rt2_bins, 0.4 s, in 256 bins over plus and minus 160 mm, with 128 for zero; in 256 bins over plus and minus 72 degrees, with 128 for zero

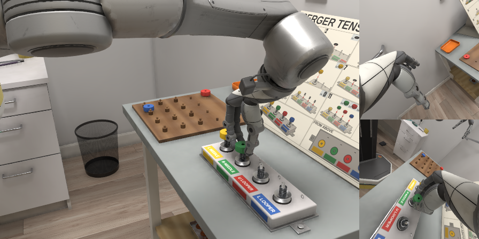R 633 -328 886, 0 -1 -100, -19 98 -1, 20, tips 16 33 134, 26 68 136, 6 69 136, -11 44 64. L 583 338 1087, 0 0 -100, -100 0 0, 104, tips 9 10 133, 25 -112 135, 6 -113 135, -11 -113 131. Base. Camera 381 -900 1222, 20 89 -41, 97 -24 -4

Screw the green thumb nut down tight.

0 128 128 128 128 128 55 243 127 128 127 128 128 128 128 128 128 128 129 126 128 128 128 128 128 128 0 128 128 128 128 128 128 128 128 128 128 128 128 128 128 128
